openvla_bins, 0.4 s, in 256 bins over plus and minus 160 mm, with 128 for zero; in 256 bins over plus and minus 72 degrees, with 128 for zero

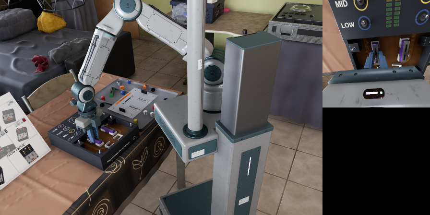R -279 125 1214, 6 83 56, 55 -50 67, 15. Base. Camera 842, -6 -83 -56

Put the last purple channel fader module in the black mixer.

128 130 130 128 128 128 72 128 128 128
